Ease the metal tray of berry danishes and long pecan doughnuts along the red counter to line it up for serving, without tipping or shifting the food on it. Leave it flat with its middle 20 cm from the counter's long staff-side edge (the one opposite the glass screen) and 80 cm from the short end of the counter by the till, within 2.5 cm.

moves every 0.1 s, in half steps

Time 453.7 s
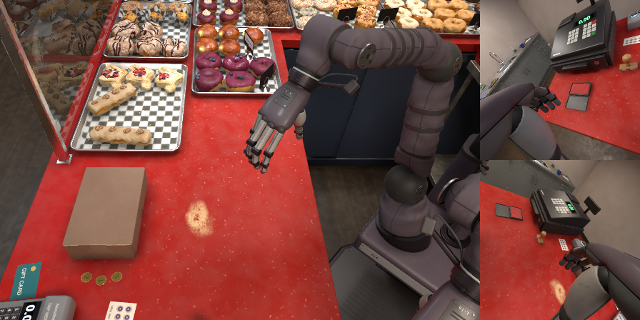C548 R531643386500600500432500427115t515476637i521609641m504609641r487610636l472611618e627617439 L575653291499600500568500573114t515524637i521391641m504391640r487390636l472389618e666622361

R503498501t500501500i500499500m500499500r500499500l500499500 L503498501
R491504511500504500500t500511502i500488500m500488500r500488500l501490503
R472514529502508499500t500512502l501489502
R448528552503516498500t500517501i500489500m500488500r500488500l500485501
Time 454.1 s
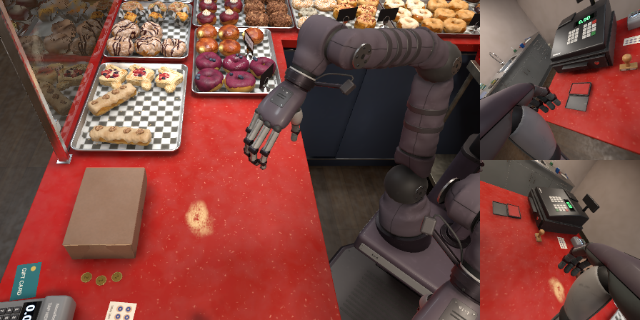C548 R528645389501600500430501428097t515487639i521598641m504598641r487599636l473600621e627617439 L575653292500600500568500573114t515524637i521391641m504391640r487390636l472389618e666622361

R429538570505520497500t500514500i500488500m500488500r500488500l500488500
R417544584504526495500t500512500i500488500m500488500r500488500l500488500
R408548589505528494500t500512500i500488500m500488500r500488500l500488500
R406550593504528495500t500511500i500488500m500488500r500488500l500488500
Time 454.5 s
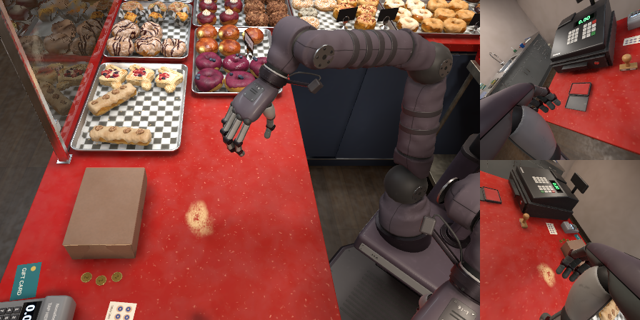C548 R515652402504600502421505439065t515504640i521584641m504584641r488584636l473583621e620617436 L575653292500600500568500573114t515524637i521391641m504391640r487390636l472389618e666622362

R405550594505528494500t500510500i500488500m500488500r500488500l500489500
R405552594505530494500t500507500i500489500m500489500r500490500l500495500
R405552594505532494500i500495500m500495500r500495500l500496500
R406552593505532494500t500496500m500499499r500497500
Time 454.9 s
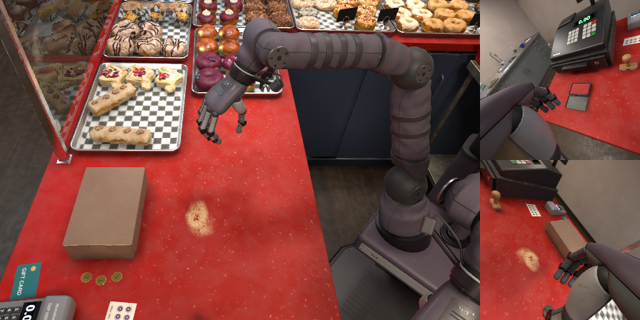C548 R500660417509600504413509452045t515512640i521572641m504572641r488573636l473575621e608618432 L575653291500600500568500573114t515524637i521391641m504391640r487390636l472389618e666622362

R405552594504532495500t500506499i500493498m500497499l500499500
R406554593504532495500t499500500i500499500m500499500
R406556593504532495500t500502500
R408558592504532492500t500503500i500500501m500499500
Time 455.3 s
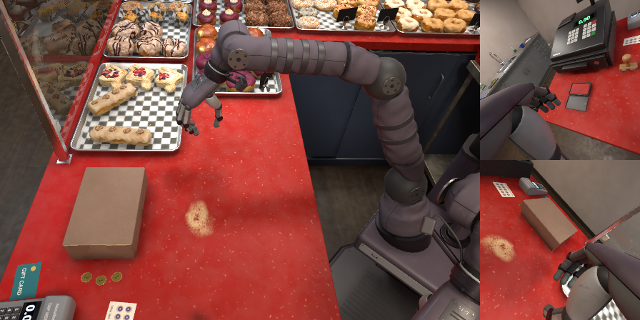C548 R484669431513599504406514469043t515513639i521570641m504571640r488572636l473574621e593623428 L575653291500600500568500573114t515524637i521391641m504391640r487390636l472389618e666622362

R408562592504534492500t500500501i500501500m500500501
R413566589503534493500t500499500m500501500
R417572584503534493500t500498500m500501500
R433570568503532493500
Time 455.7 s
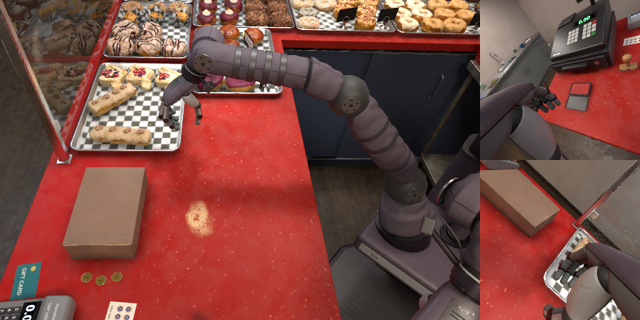C548 R470680445518598502403518487043t515513640i521571640m504571640r488572636l473574621e574635426 L575653291500600500568500573114t515524637i521391641m504391640r487390636l472389618e666622362

R452568550501526494500
R473550531501518497500
R489530515
L504498499
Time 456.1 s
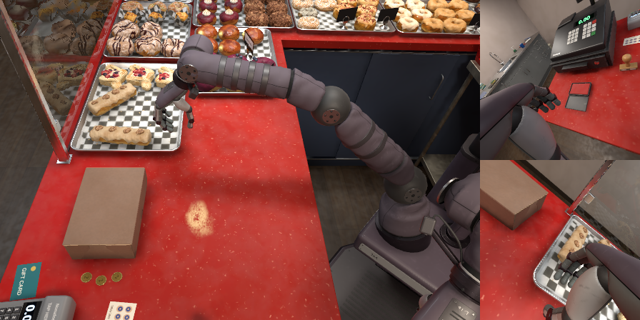C548 R465688450521598500402521496043t515513640i521571640m504571640r488572636l473574621e565643426 L575653291500600500568500573114t515524637i521391641m504391640r487390636l472389618e666622362

R501502502
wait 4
R504496499
R506494498
hold
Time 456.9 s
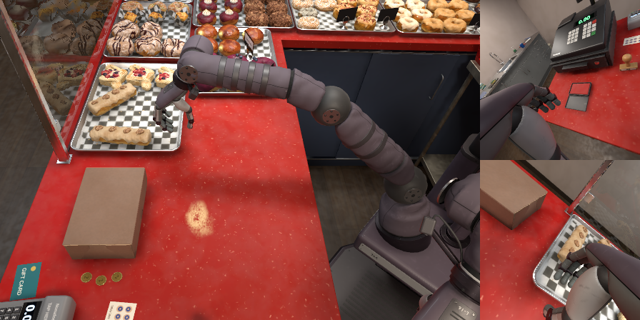C548 R465688450521598500402521497043t515513640i521571640m504571640r488572636l473574621e565643426 L575653291500600500568500573114t515524637i521391641m504391640r487390636l472389618e666622361

hold
hold
hold
R498518497t500505500i500495500m500495500r500495500l500495500
R492540496
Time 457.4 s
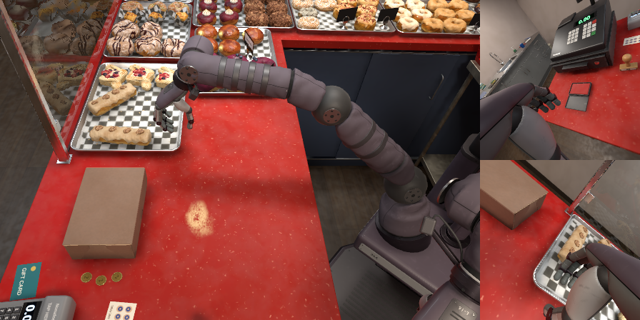C548 R465689450521598501402521497039t515515640i521568641m504569640r488569636l473572621e566643426 L575653291500600500568500573114t515524637i521391641m504391640r487390636l472389618e666622361

R489562495t500505500i500495500m500495500r500495500l500495500
R492572496t500504500i500495500m500495500r500495500l500495500
R496568498t500504500i500495500m500495500r500495500l500495500
R502556499t500504500i500495500m500495500r500495500l500495500
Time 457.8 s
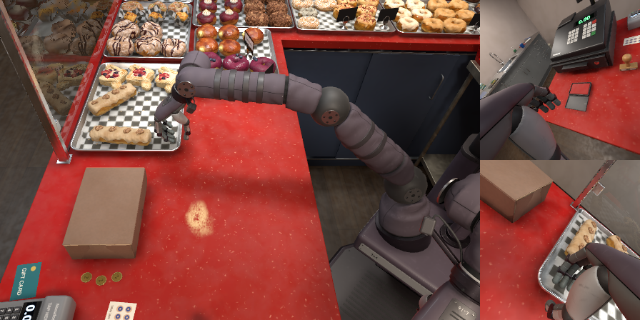C548 R463700449521598500402521497027t515520640i521562641m504562640r488563636l473566621e565644426 L575653291500600500568500573114t515524637i521391641m504391640r487390636l472389618e666622361

R503536501t500504500i500495500m500495500r500495500l500495500
Rt500504500i500495500m500495500r500495500l500495500
Rt500504500i500495500m500495500r500495500l500495500
Rt500504500i500496501m500495500r500495500l500495500
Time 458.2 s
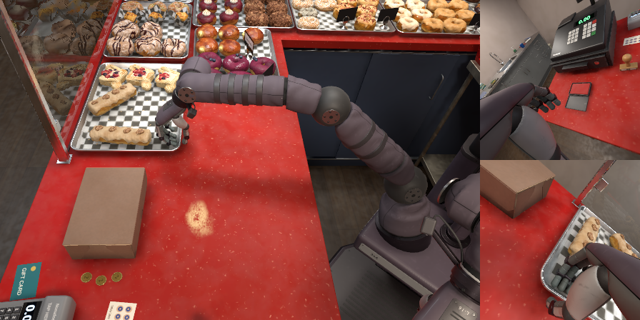C548 R463703449520598500402520497015t515525640i521555640m504556640r488556636l473559621e565643426 L575653291500600500568500573114t515524637i521391641m504391640r487390636l472389618e666622361

Rt500505500i500497501m500495500r500495500l500495500
Rt500505500i500502500m499500500r500495500l500495500
Rt500505500i500503500m500501500r500495500l500495500
Rt500501500i500499500m500499500r500496500l500495500
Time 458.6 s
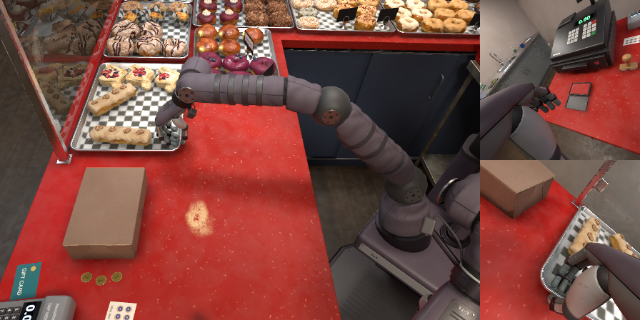C548 R463703449520598500402520496010t515530640i521554640m504555640r487552637l473553621e565643426 L575653291500600500568500573114t515524637i521391641m504391640r487390636l472389618e666622361

Rt500506498i500495499m500497499r500498499l500497500
Rt500507498
R506502501i500496499m500497499r500498499l500499500
Rt500508498i500496499m500497499
R507500500t501509498i499495499m500496499
R518496498501496497500t501510497
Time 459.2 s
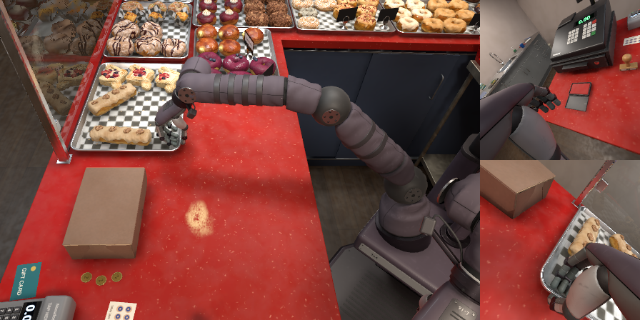C548 R463703449520598501402520496008t515530640i521552640m503554641r487551636l473550621e565643426 L575653291500600500568500573114t515524637i521391641m504391640r487390636l472389618e666622361

R533490495501490497500t501511497i499494498r501498499
R549490491501478497500
R564490488499468498500t501512496i500492497m501495498
R570490489500458500500t501514496m501495498
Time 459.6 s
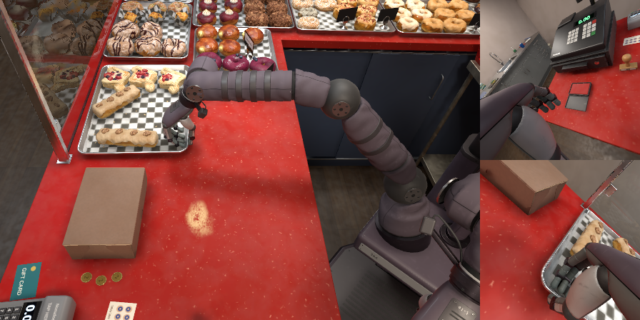C548 R470703448520598503403521485008t516530640i521553641m504553640r488549635l473550621e570638427 L575653291500600500568500573114t515524637i521391641m504391640r487390636l472389618e666622361

R570490493500456500500t501515495i499490496
R573492496501456497500
R573494501501460494500t500517494i499488495r500499500
R575494507502464492500
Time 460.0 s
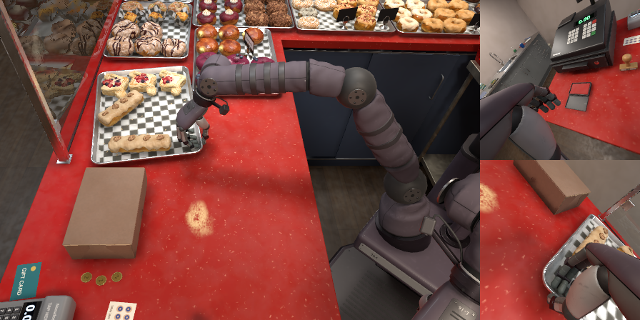C548 R481702448519598508409521463008t517530640i520554641m504552640r488549635l473550621e579632430 L575653291500600500568500573114t515524637i521391641m504391640r487390636l472389618e666622361

R575494514503468491500t500519493i500487494m500496498
R572496524503468491500
R567496534505468489500t499521493i499486494r500499499
R561496543505468489500
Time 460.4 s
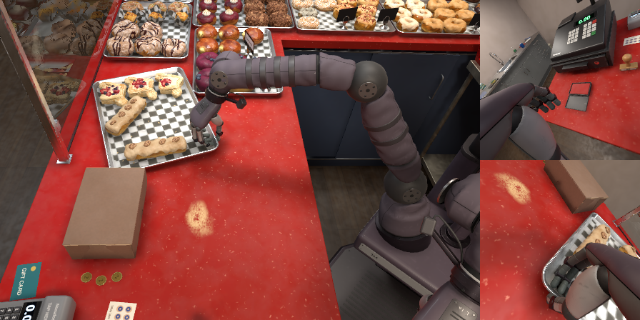C548 R492702452521597514418525449008t517530640i521554641m504552640r488548635l473550621e585628432 L575653291500600500568500573114t515524637i521391641m504391640r487390636l472389618e666622361

R556496549507468488500t498523492i498484494
R551496553508468490500t498524491i498484493
R549496554508466490500t499526491i499483493
R550496555508466490500t499527490
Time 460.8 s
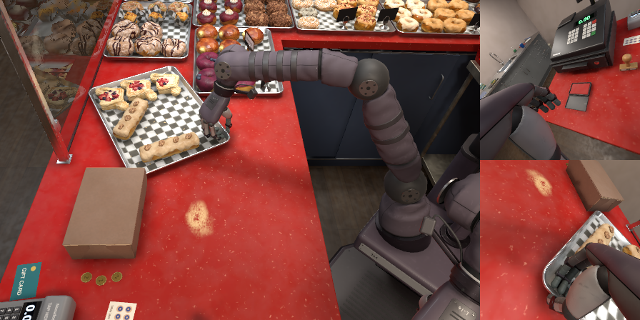C548 R498702459522596519427529438009t517529640i520554641m504552639r488547634l473550621e586628434 L575653291500600500568500573114t515524637i521391641m504391640r487390636l472389618e666622361

R554496550508466490500
R553496539507468493500t498529488i498483492r500499500
R552496523507474493500
R549496505505480494500
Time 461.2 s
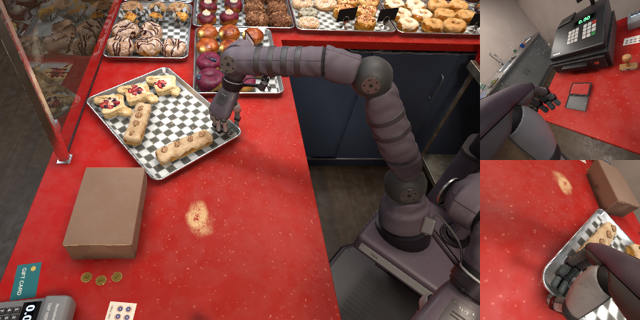C548 R507702467520594526441533427009t517529640i520554640m504551639r488547634l473550621e589627435 L575653291500600500568500573114t515524637i521391641m504391640r487390636l472389618e666622361

R550496488505486494500
R552498467
R555496450
R561496437503500498500
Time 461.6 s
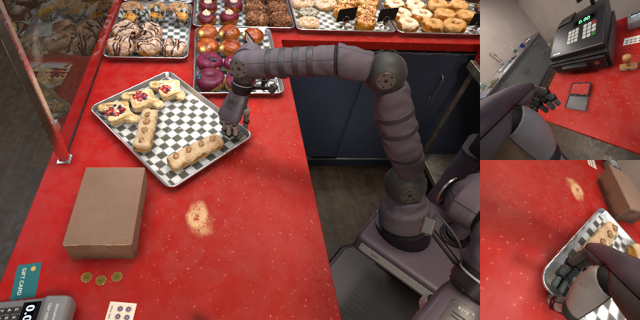C548 R514702462520594528444534424009t517529640i520554640m504551639r488546634l473550621e596623434 L575653291500600500568500573114t515524637i521391641m504391640r487390636l472389618e666622361

R565496424503502498500
R566496416
R566496409503504498500
R568496408502508496500t498529488m500498500r500499500
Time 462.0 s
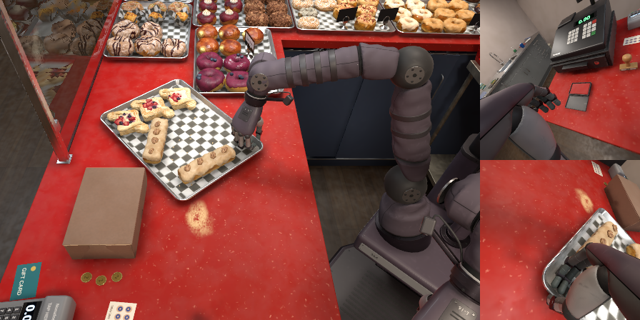C548 R524702449521594527443534426009t516529640i520554640m504551639r488546634l473550621e609618433 L575653291500600500568500573114t515524637i521391641m504391640r487390636l472389618e666622361

R567496406502514496500
R564496405502522496500i499481492e573484486
R562498407503528498500
R561498405503534498500
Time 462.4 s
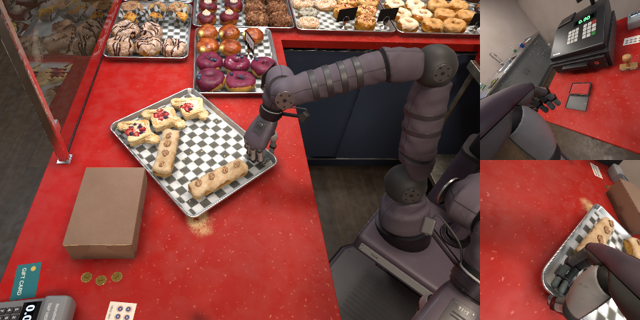C548 R534702435524594525434535433009t515529640i520553640m504552639r488546634l473550621e621615432 L575653291500600500568500573114t515524637i521391641m504391640r487390636l472389618e666622361

R559498406502536496500
R557496403501534497500
R554496402501532497500i499484493m501498501
R550494400501528497500
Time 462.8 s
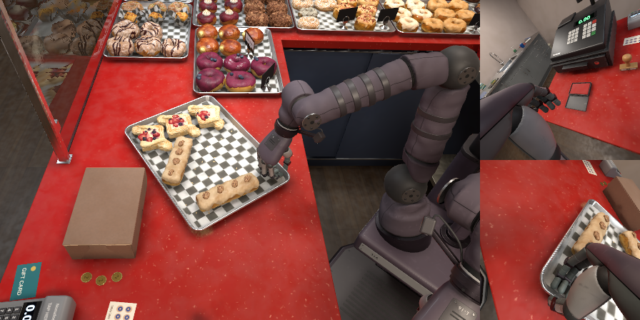C548 R543702419528594520423535446009t514528640i521552640m504553640r488548635l473550621e632614429 L575653291500600500568500573114t515524637i521391641m504391640r487390636l472389618e666622361

R548496400501526497500
R542496399501526497500
R539496398501526497500e522498473
R536496400501526497500
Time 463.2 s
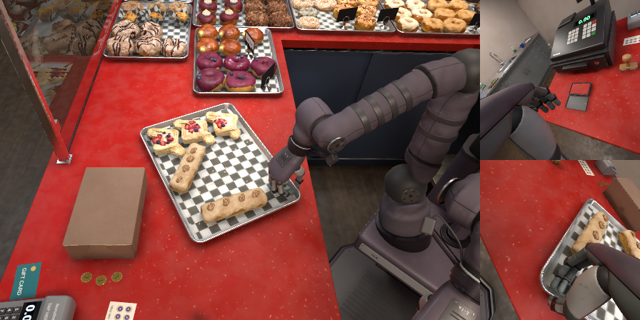C548 R549702403530594516416534458009t514528640i521551640m504553640r488548635l473550621e638614426 L575653291500600500568500573114t515524637i521391641m504391640r487390636l472389618e666622361

R532496405501524497500
R526498417499520496500t502530488i498486494m500496499r501496499
R520498433499516496500
R512498458
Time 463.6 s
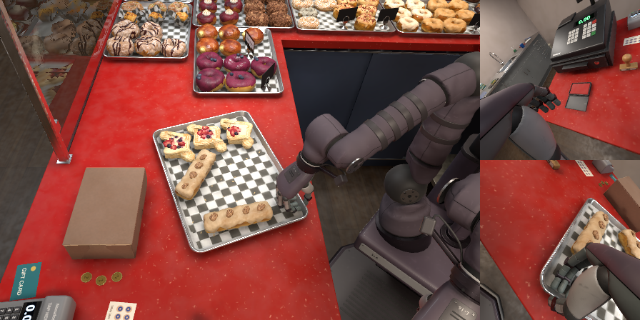C548 R553702390532594513412535467009t513528640i520551640m504553641r488548635l473550621e640614422 L575653291500600500568500573114t515524637i521391641m504391640r487390636l472389618e666622361

R509496477
hold
R503496498501502497500t504530488m500496499r501496498
R503496498
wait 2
